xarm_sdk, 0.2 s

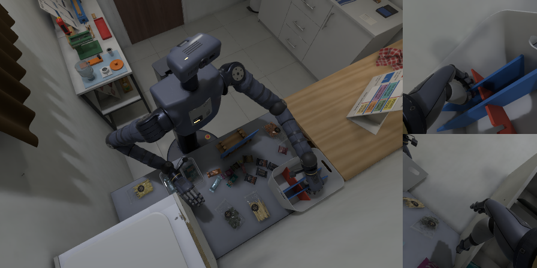R 371 -233 153, 79 4 -62, 61 13 78, 96, tips 15 -12 123, 21 106 124, 4 106 125, -13 107 122, -28 104 102. L 697 267 111, 7 4 -100, -98 17 -7, 2, tips 14 -38 124, 23 -55 125, 6 -55 125, -10 -43 56, -22 -41 51. Base. Camera 518 -274 1274, -34 23 -91, 61 79 -3
right.set_servo_cartesian([371.2, -233.2, 152.6, 128.3, 4.4, 96.1])
right.set_gripper_position(850)
right.move_thumb(15.0, -12.1, 123.1)
right.move_index(21.1, 105.7, 124.2)
right.move_middle(4.0, 106.3, 125.3)
right.move_ring(-12.5, 106.7, 121.6)
right.move_little(-28.1, 104.4, 102.2)
left.set_servo_cartesian([696.6, 267.0, 110.6, -176.2, 3.2, -99.3])
left.set_gripper_position(19)
left.move_thumb(14.3, -37.9, 124.0)
left.move_index(23.3, -54.8, 124.9)
left.move_middle(5.9, -55.2, 125.4)
left.move_ring(-9.8, -42.8, 55.6)
left.move_little(-22.0, -41.5, 50.7)
base.move(0.0, 0.0, 0.0)

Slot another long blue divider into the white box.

right.set_servo_cartesian([371.2, -233.2, 152.7, 128.3, 4.4, 96.1])
right.move_thumb(14.9, -12.0, 123.1)
right.move_index(21.1, 105.6, 124.3)
right.move_ring(-12.6, 106.7, 121.6)
left.set_servo_cartesian([696.6, 267.1, 111.2, -176.2, 3.3, -99.3])
left.set_gripper_position(52)
left.move_thumb(14.3, -35.3, 124.0)
left.move_index(23.3, -57.4, 124.9)
left.move_middle(5.9, -57.7, 125.4)
left.move_ring(-9.9, -42.6, 55.7)
left.move_little(-21.5, -41.5, 51.1)
